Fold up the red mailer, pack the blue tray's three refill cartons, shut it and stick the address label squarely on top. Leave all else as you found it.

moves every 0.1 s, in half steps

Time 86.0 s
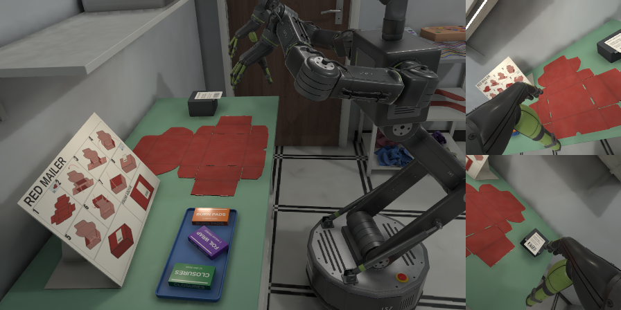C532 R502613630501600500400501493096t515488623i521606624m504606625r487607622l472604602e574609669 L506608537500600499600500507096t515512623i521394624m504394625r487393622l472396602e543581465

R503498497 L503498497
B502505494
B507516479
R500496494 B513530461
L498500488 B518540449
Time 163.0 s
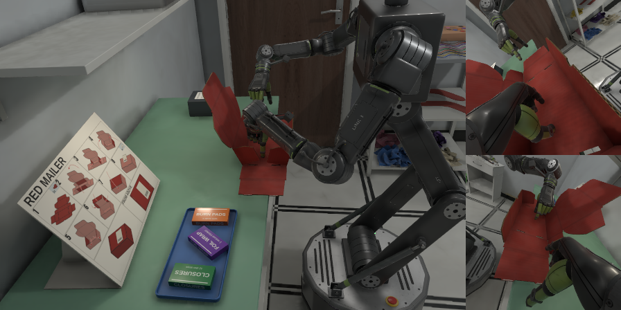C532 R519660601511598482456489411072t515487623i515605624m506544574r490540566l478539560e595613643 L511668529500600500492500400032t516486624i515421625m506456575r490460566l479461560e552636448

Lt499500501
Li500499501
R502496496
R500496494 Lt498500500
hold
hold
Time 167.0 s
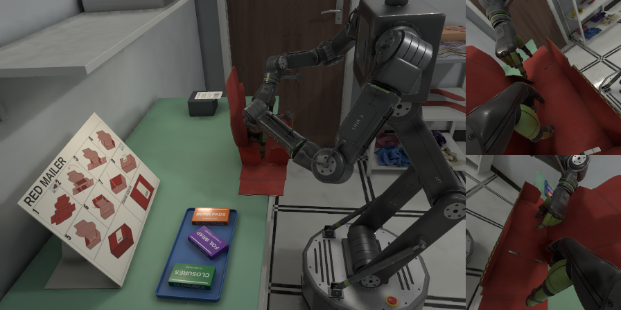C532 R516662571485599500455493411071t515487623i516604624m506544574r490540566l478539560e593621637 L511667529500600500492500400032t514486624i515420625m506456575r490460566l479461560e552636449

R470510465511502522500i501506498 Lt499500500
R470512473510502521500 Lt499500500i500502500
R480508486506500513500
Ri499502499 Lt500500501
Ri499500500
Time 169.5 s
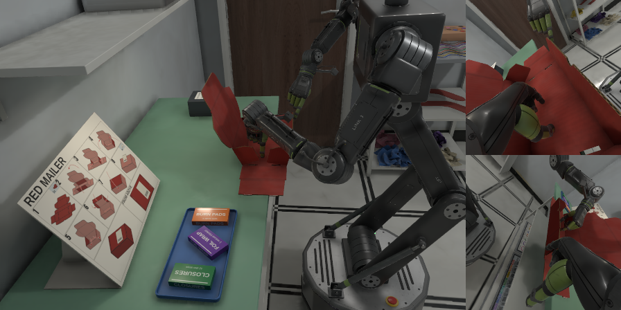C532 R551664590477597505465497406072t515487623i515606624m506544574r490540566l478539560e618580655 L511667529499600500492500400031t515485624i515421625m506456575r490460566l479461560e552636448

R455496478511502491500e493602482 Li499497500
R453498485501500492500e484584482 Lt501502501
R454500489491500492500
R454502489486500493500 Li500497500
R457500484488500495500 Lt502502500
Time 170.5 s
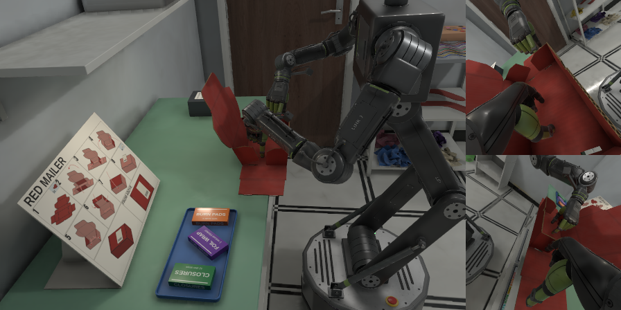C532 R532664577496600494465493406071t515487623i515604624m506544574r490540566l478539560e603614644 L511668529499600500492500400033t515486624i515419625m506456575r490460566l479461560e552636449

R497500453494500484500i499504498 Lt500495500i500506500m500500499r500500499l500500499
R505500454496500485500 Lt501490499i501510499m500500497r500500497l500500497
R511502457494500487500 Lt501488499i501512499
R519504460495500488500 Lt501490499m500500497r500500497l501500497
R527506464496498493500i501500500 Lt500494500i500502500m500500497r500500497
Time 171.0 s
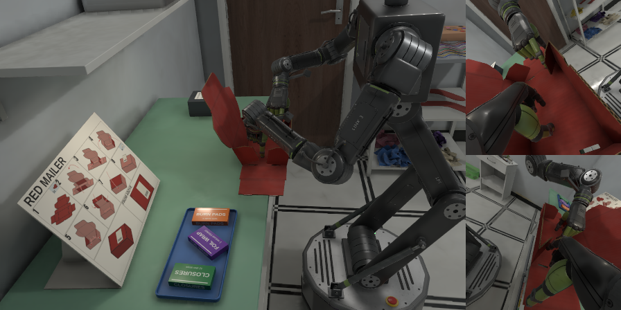C532 R535664567508599489464493407072t515488623i514607623m506544574r490540566l478539560e597620639 L511668528500600500492500400025t515483624i516429624m506456571r490460563l479461557e552636448

R522504476500500503500i501498501 Lt500497500i499497501m500500497l501499498
R504502492504502517500i501496502 Lt500498500i499496501m500500497r500499498l500499498
R486498514508504525500i501495502 Lt500499500i499495501
R477496535508504525500i501494502 Lt501500500i500494501m500500501r500499500l500500501
R474494556504506515500i501495501 Lr500500502
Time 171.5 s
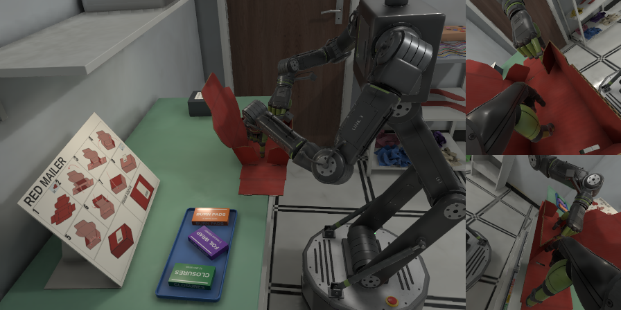C532 R533665569493600493463491407069t515487623i515600625m506544574r490540566l478539560e601619640 L511668528500600500492500400026t515484624i516429625m506456568r490459561l479460555e552636448

R475492576497508497500 Li500493501m500500503l500501502
R482492565495506491500i500504499 Lt500501501r500500502l500501502
R492494533498502494500i500507499 Lm500500502r500500502
Ri500506499 Lm500500502
Ll501500501
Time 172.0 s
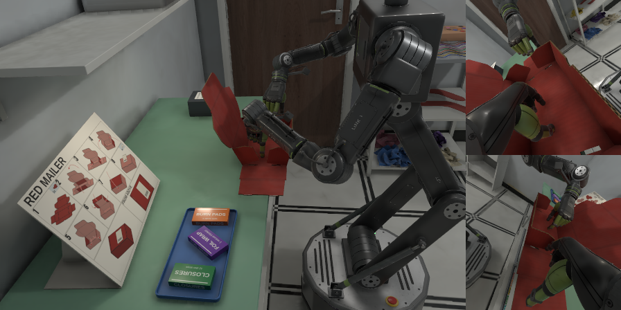C532 R530664580497600492460491409071t515488623i516605624m506544574r490540566l478539560e603614644 L511667529500600500492500400028t515485625i516426625m506457572r490459564l478461557e552636449

R500498497 Lr500500501
Ri500501500 Li499496500
R503498500498500501500 L505508496m500500501
R517500530487510506500 L504470492t500505501i499491501r500500501l500500501
R537502565473524512500 L501418486t501517501i500484501m500500501
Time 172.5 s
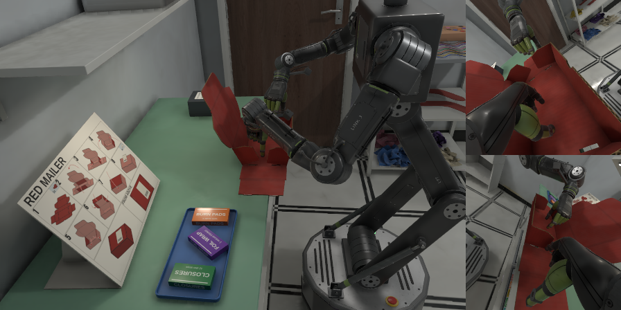C532 R532664584493599485456484412071t515487623i516604624m506544574r490540566l478539560e606612646 L511663528500600500492500400035t515488625i515418626m506457573r490459565l479461559e552636448

R545502569472528516500e592414537 L498396479505494496500t500525499i500476499m500500501r500500501l500500501
R541500552477522517500 L497414471505488490500t500521497
R537502537480520514500 L493430467505486488500i501488497
R537506531482518513500 L491440465508484485500
R545512525482518513500 L491454465509480482500
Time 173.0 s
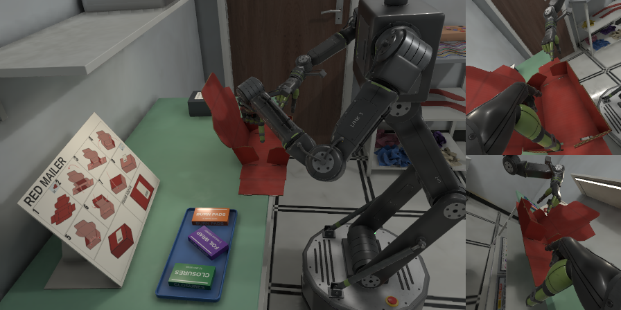C532 R542665596475592469443460428071t515487623i516604624m506544574r490540566l478539560e627598650 L510643520510599506505505400070t515512623i516398625m506457574r490459565l479461559e547630444

R553516523483520514500 L491466465509476479500
R558518522485520516500 L493470467510474478500
R565530521481522518500 L492482462514470473500
R572546520477526525500 L489494459516466466500
R559568513473526530500 L489502459516462460500
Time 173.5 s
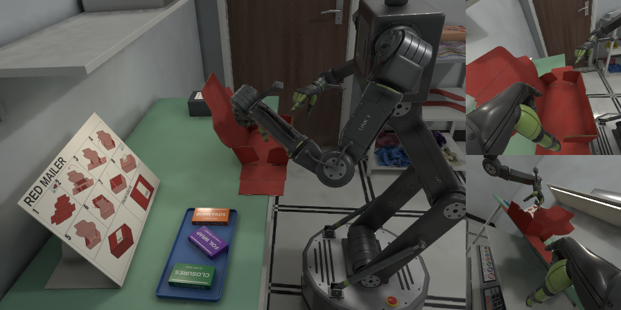C532 R558673602451578460439437451071t515487623i516604624m506544574r490540566l478539560e656614627 L508638512531592523534511407070t515512623i516398625m506457574r490459565l479461559e551631438

R528584505473522536500 L489502462518462459500
R492592494477516532500e452610397 L490504467519462458500e536520490
R467592486482510526500e422594430 L491506471519460458500
R450566485489506515500e422564467 L493506477520460459500
R446530488 L496506483523462462500
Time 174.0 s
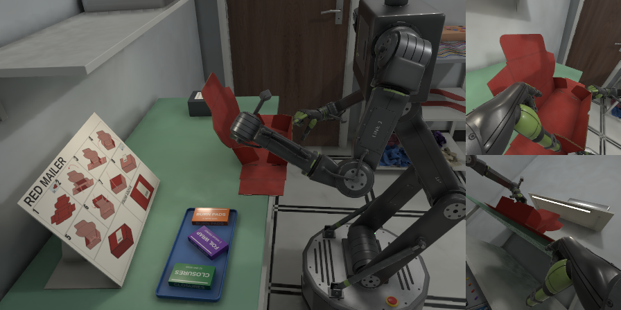C532 R552693600430557456452418470071t515487623i516604624m506544574r490540566l478539560e645639603 L506638505549569553569506428070t515512623i516398625m506457574r490459565l479461559e561636434

R454508492 L501508492528462465500
R466502494 L503512497530460467500
R480500496 L504516502531460468500
R493498498 L505520506531460471500
L505524512532458473500
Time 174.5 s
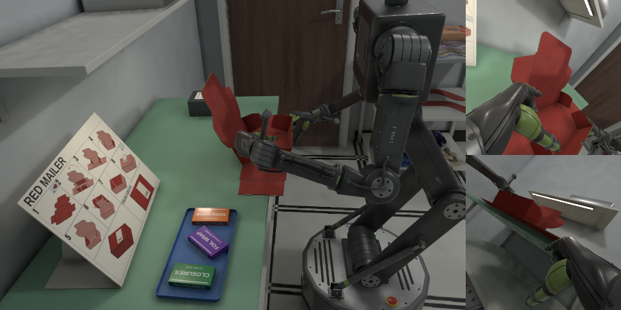C532 R545694599431557456451418470071t515487623i516604624m506544574r490540566l478539560e639641603 L506641506539535585591498459070t515512623i516398625m506457574r490459565l479461559e579644437

L506526516533458474500
L506524519532464478500
L504520517524472485500
L503514513518478490500
L502510509512484492500e528504518
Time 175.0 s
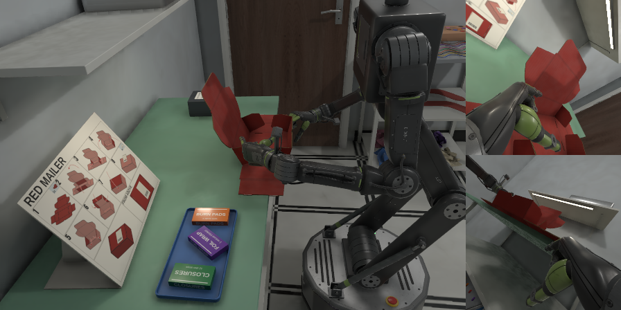C532 R545694599431557456451418470071t515487623i516604624m506544574r490540566l478539560e639641603 L506645511516509598598490485070t515512623i516398625m506457574r490459565l479461559e596649449

L501506504506492495500e514502504
hold
hold
hold
hold
hold
R500500500
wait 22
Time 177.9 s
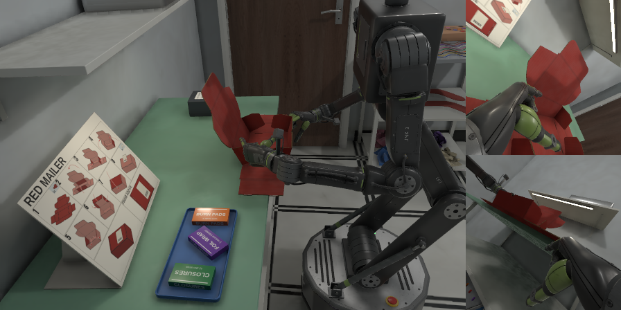C532 R545694599431557456451418470071t515487623i516604624m506544574r490540566l478539560e639641603 L507646512514507599598488487070t515512623i516398625m506457574r490459565l479461559e598650450

L498506501
L500514503500500497500
L500518500
L500518500500500497500
L500514500500500497500
